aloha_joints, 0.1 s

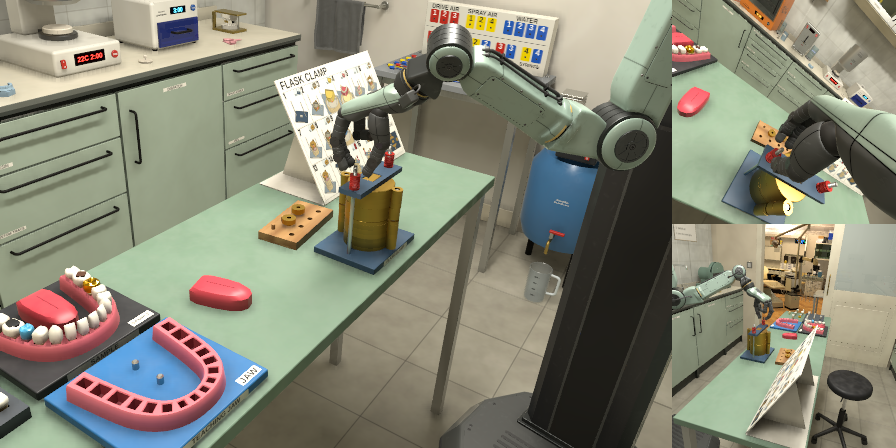R joints 42 5 114 -24 -85 33, 411 -394 1059, 1 -7 -100, 16 -98 7, 26, tips 20 34 149, 31 79 150, 8 79 150, -13 50 73. Torso joints 836. Base. Camera 1207 251 1489, -67 -57 -48, -68 73 6
[0.733, 0.085, 1.987, -0.423, -1.488, 0.580, 0.22, 0.020, 0.034, 0.149, 0.031, 0.079, 0.150, 0.008, 0.079, 0.150, -0.013, 0.050, 0.073, 0.836, 0.000, 0.000, 0.000]

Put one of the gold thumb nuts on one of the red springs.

[0.734, 0.089, 1.992, -0.423, -1.497, 0.576, 0.23, 0.020, 0.033, 0.149, 0.031, 0.079, 0.150, 0.008, 0.079, 0.150, -0.013, 0.049, 0.079, 0.836, 0.000, 0.000, 0.000]
